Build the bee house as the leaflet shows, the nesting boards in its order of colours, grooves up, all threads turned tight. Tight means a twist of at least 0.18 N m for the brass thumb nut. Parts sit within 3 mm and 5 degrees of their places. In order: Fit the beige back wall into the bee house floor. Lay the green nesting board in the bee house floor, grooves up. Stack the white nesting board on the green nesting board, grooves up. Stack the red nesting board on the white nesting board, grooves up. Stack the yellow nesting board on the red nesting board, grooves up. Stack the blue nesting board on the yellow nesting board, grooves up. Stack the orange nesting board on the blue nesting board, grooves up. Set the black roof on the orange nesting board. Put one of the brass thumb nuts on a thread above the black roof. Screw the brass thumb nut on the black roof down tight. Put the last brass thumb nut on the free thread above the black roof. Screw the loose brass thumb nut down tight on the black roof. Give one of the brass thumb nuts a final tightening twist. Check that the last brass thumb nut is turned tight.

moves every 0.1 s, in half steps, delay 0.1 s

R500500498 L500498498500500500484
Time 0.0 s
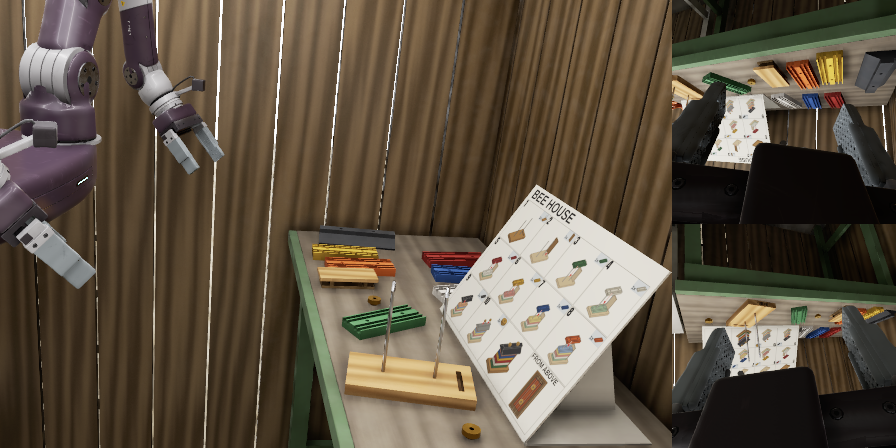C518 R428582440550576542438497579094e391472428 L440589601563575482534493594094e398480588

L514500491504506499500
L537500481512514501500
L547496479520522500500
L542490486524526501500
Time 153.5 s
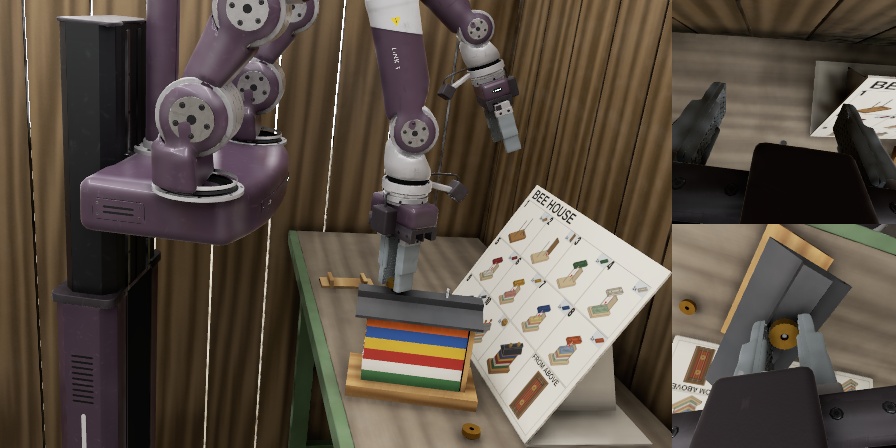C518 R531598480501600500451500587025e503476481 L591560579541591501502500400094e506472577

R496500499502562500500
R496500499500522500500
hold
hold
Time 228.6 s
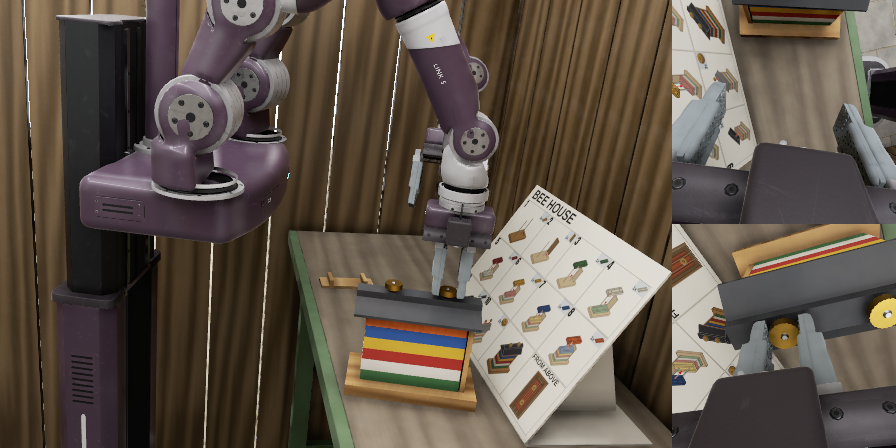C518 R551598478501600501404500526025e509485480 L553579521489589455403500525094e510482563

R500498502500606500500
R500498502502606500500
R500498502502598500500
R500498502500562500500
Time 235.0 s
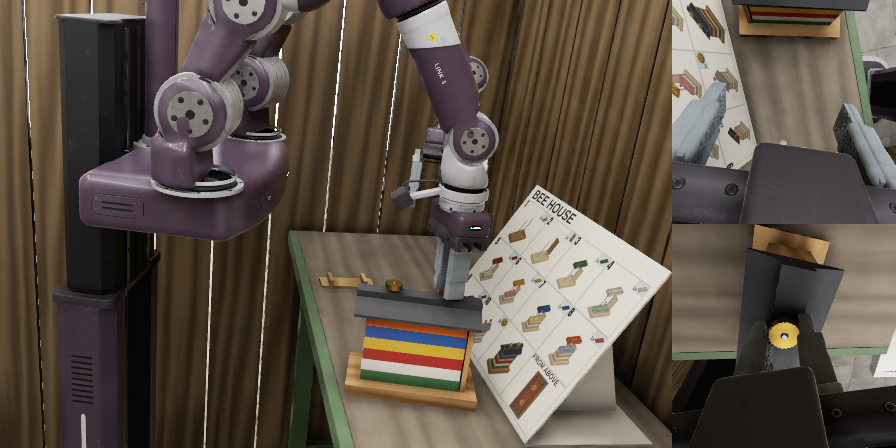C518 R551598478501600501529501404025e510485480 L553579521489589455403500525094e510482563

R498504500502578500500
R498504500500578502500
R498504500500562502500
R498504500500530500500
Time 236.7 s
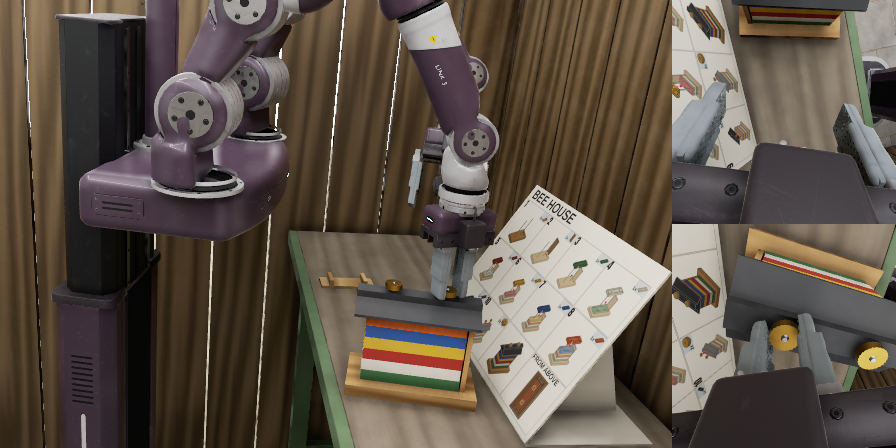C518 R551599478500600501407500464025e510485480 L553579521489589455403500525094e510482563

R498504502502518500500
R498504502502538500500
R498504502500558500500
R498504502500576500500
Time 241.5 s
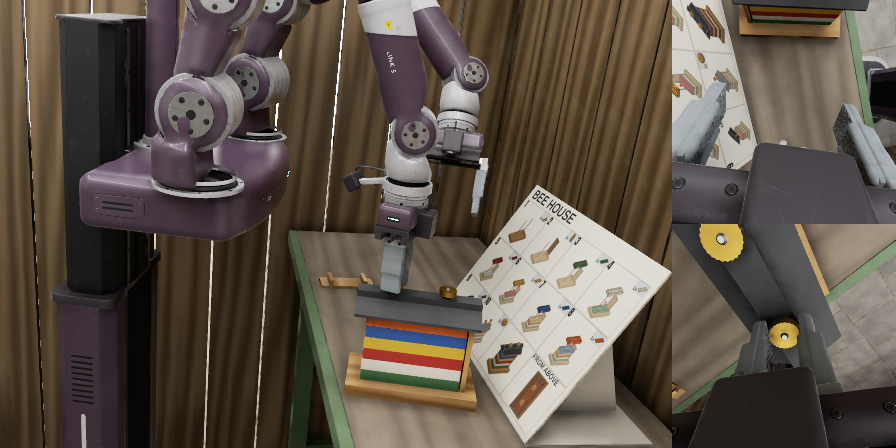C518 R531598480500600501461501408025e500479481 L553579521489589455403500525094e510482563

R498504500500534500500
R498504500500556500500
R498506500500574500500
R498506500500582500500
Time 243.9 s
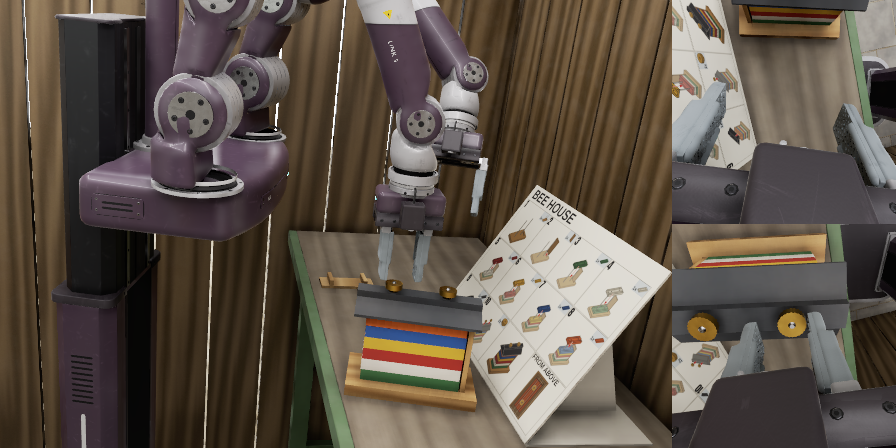C518 R533594480500600501400500493040e498477481 L553579521489589455403500525094e510482563

R516496499500464500500
R515496499500464500500
R516498499500464498500
R515500499500464498500
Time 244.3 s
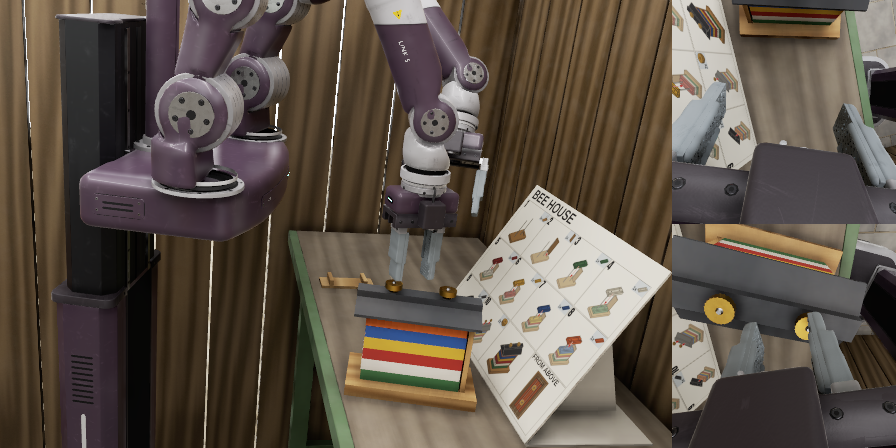C518 R537593479500600501406500466040e500478481 L553579521489589455403500525094e510482563

R515498499500464500500
R516498499500464500500
R516498499500464500500
R516498499500464498500
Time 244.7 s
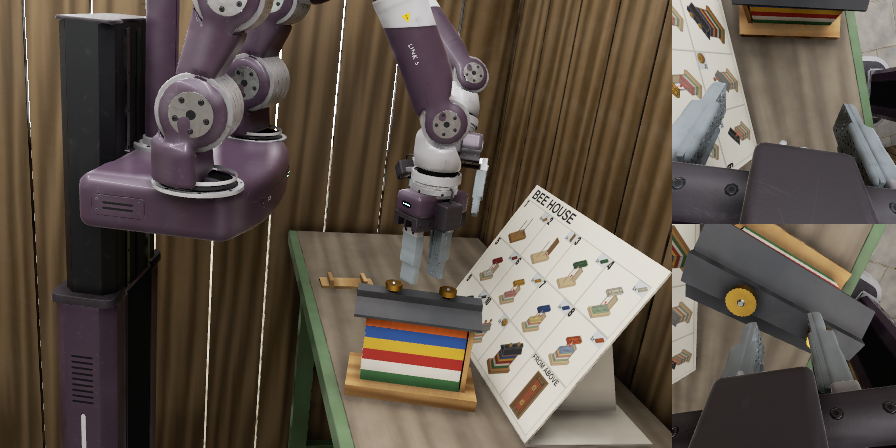C518 R541594479500600501419501441040e502479481 L553579521489589455403500525094e510482563

R515498499500464498500
R515498497498464500500
R517498497498464500500
R518500500500464498500
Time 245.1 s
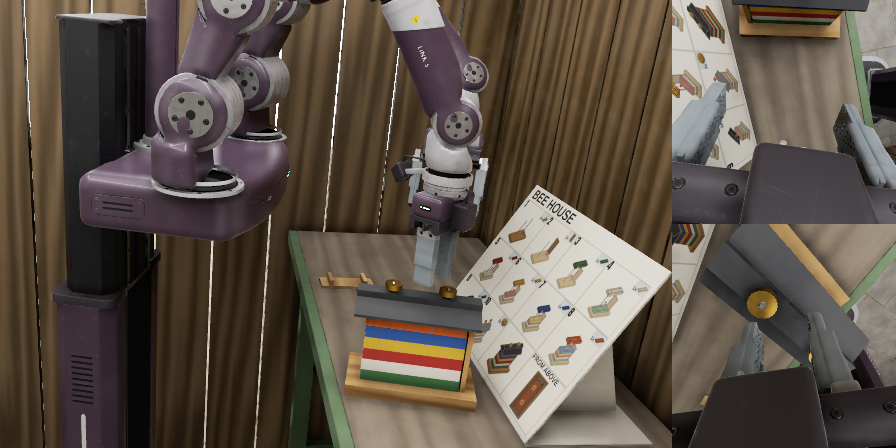C518 R545593479500600501436501423040e504480480 L553579521489589455403500525094e510482563

R518506500500464498500
R523510499500468500500
R516518499500480500500
R511522498500490498500
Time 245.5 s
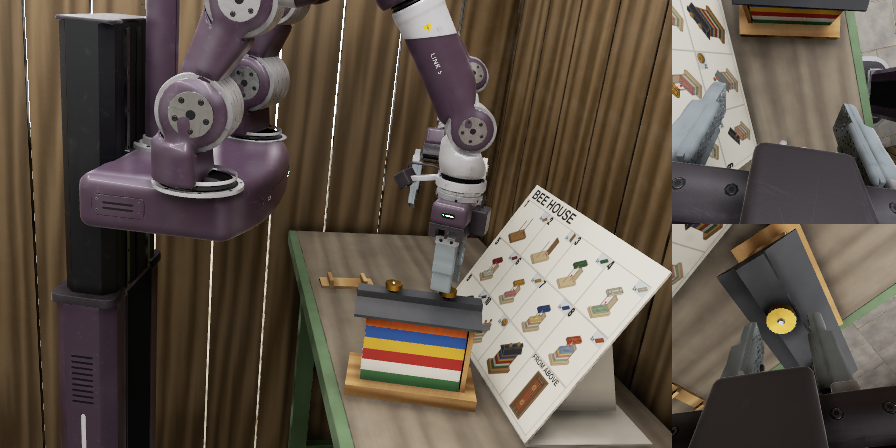C518 R550595478500600501461501408040e507483480 L553579521489589455403500525094e510482563

R504514499
R498504502
hold
hold
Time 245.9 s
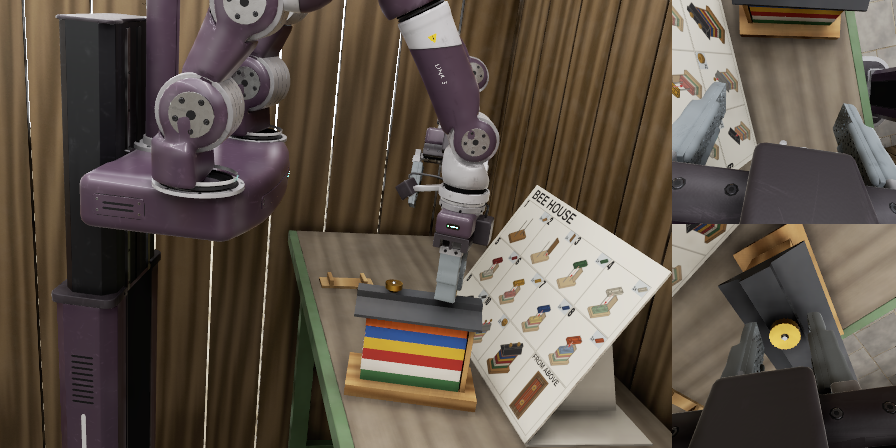C518 R551598478500600501463501407040e510485480 L553579521489589455403500525094e510482563

R498498500500500500492
hold
R498498500500500500492
R498498502
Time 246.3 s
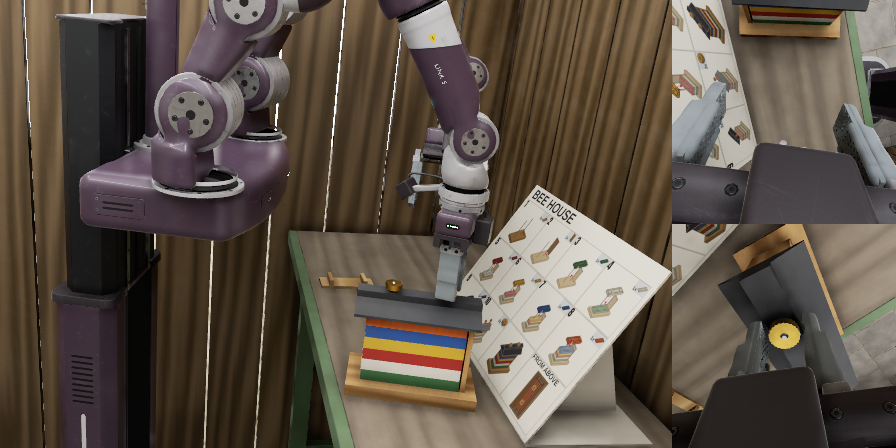C518 R551598478500600501463501407026e510485480 L553579521489589455403500525094e510482563

R498498502500500500492
hold
R498500502500502500500
R498502502500516500500
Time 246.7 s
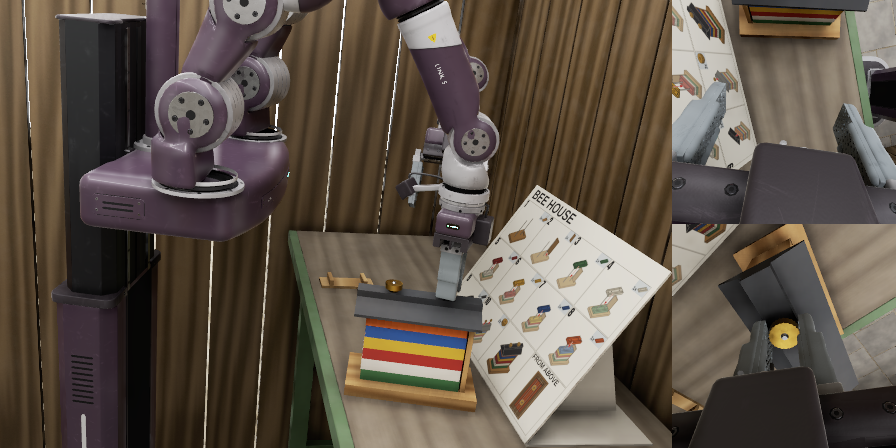C518 R551598478500600501463501407025e510485480 L553579521489589455403500525094e510482563

R498504502500534500500
R498504502500556500500
R498502502500574500500
R498502502500582500500
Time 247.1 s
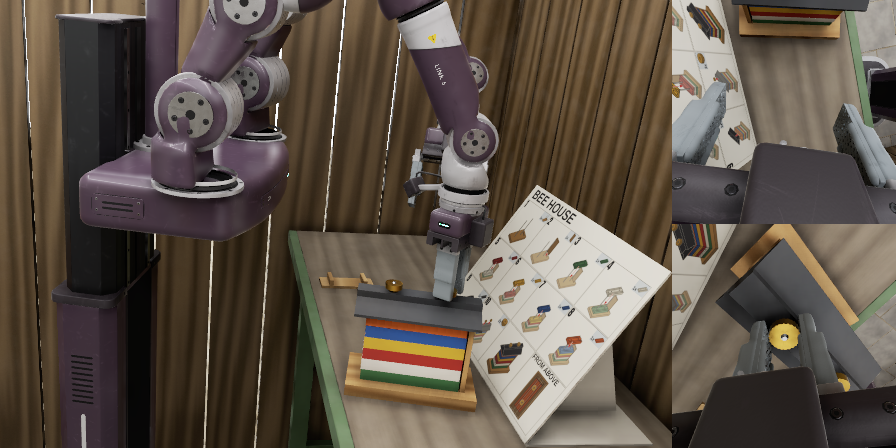C518 R551599478500600501436501423026e510485480 L553579521489589455403500525094e510482563

R498502502502584500500
R498500502502584500500
R498500500500584500500
R498500500500582500500
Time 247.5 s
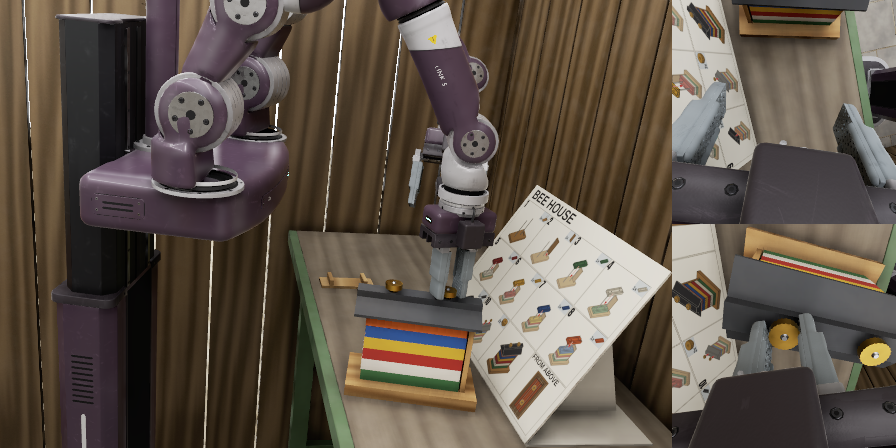C518 R551599478500600501403500476026e510485480 L553579521489589455403500525094e510482563

R498500500500576500500
R498498500500548500500
hold
hold
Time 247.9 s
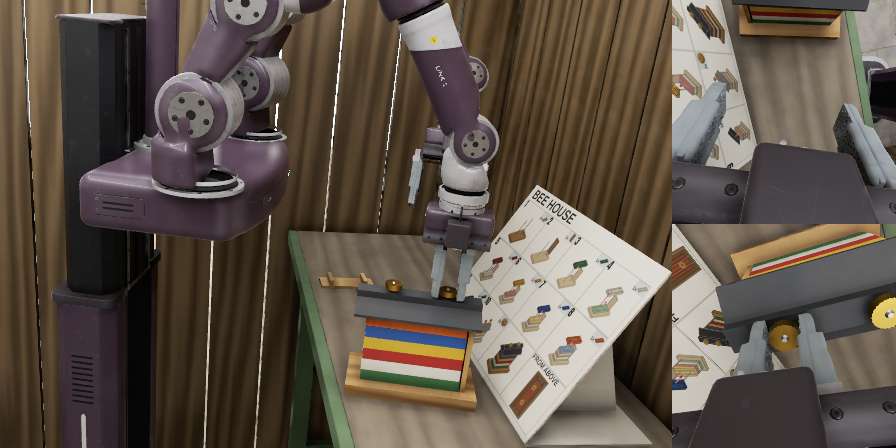C518 R551599478500600501402500519026e510486480 L553579521489589455403500525094e510482563

hold
R498498502500500500540
R498498502500500500540
R498498502500500500537
hold
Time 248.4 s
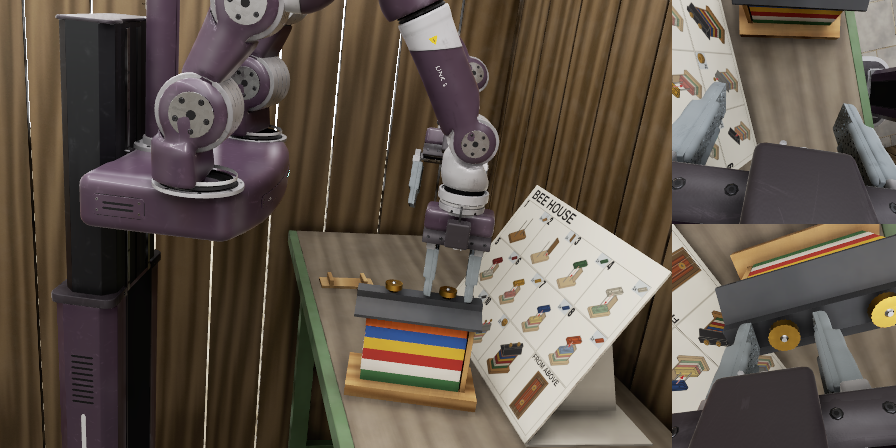C518 R551599478500600501402500520063e510486480 L553579521489589455403500525094e510482563

hold
hold
R496476499
R492436500500500502500
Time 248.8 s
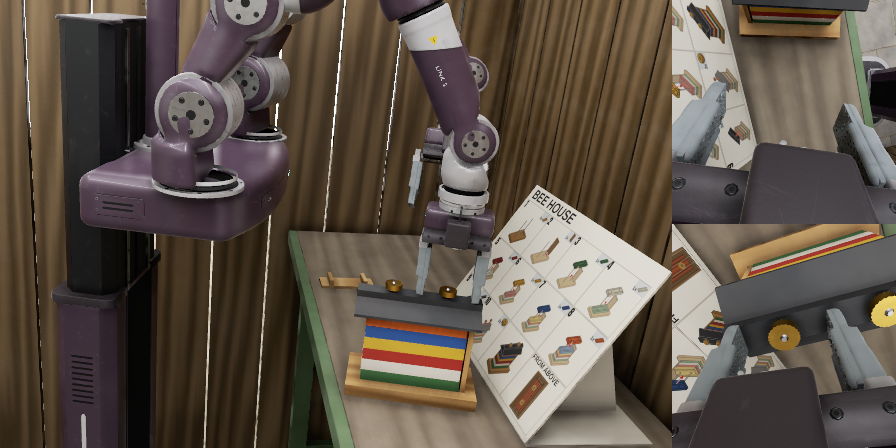C518 R551598478500600501402500520070e510486480 L553579521489589455403500525094e510482563

R471422500500500510500
R442436502501500523500
R423454504502500531500
R417464505502500531500
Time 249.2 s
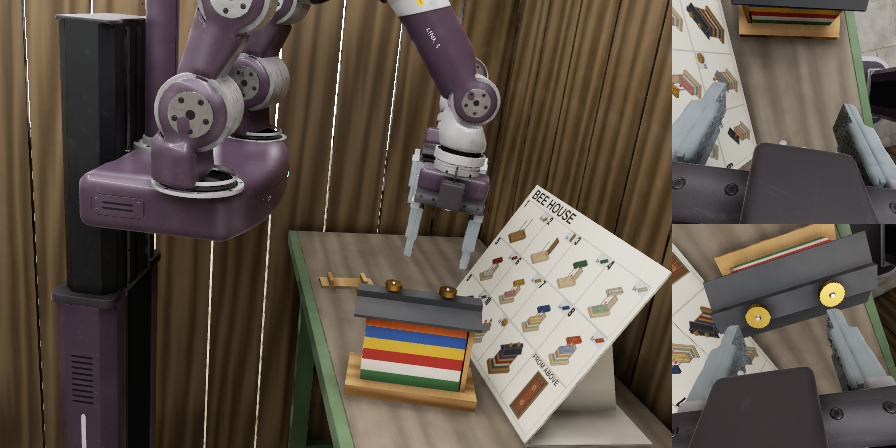C518 R543584478489599501403489520070e502478480 L553579521489589455403500525094e510482563

R430472503501500525500
R451478502501500515500
R471486502
R487494501499500504500
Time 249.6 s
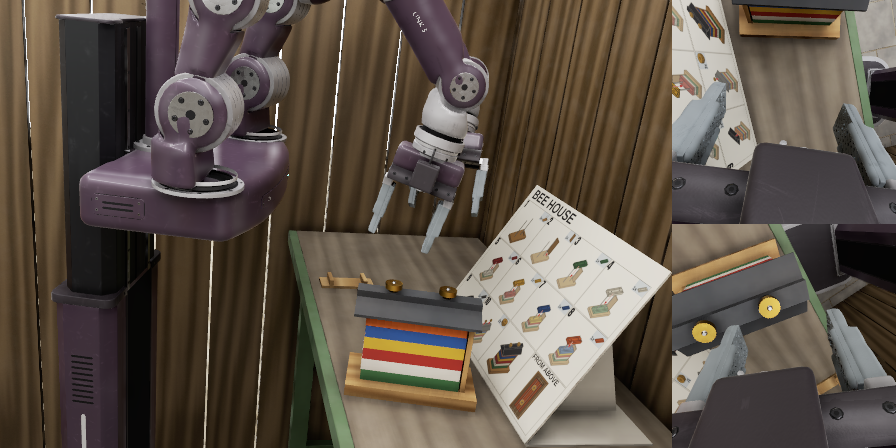C518 R530579479476597502405476519070e497474480 L553579521489589455403500525094e510482563

hold
hold
hold
hold
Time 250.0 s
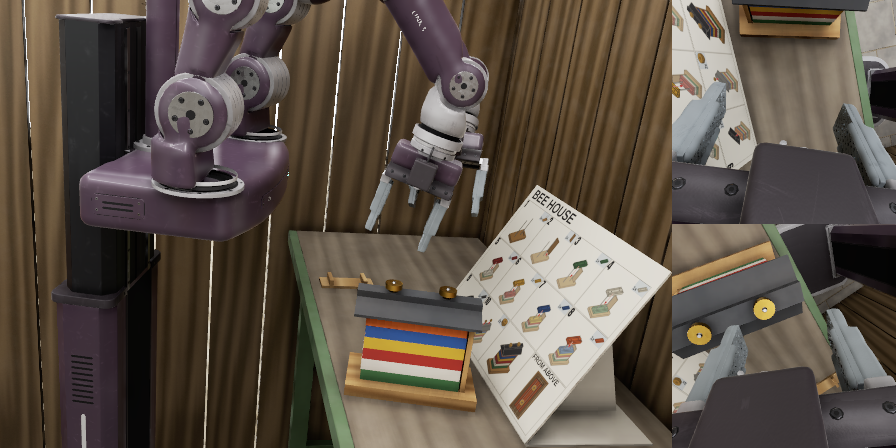C518 R529579479474597502405474519070e497474481 L553579521489589455403500525094e510482563

hold
R498498502
hold
hold
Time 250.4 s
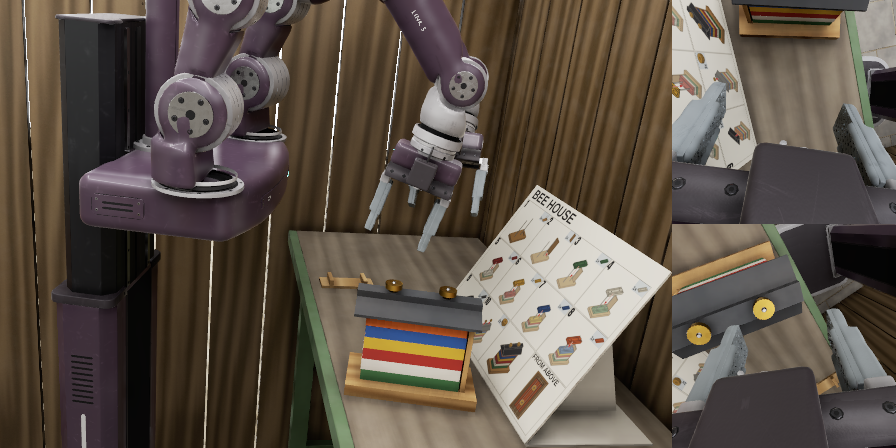C518 R529579479474597502405474520070e496473481 L553579521489589455403500525094e510482563

hold
hold
hold
hold
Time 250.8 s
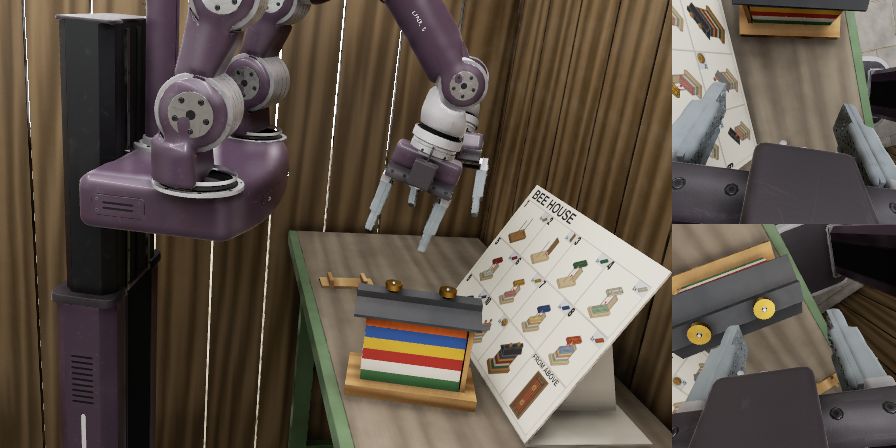C518 R529579479474597502405474520070e497474481 L553579521489589455403500525094e510482563

done
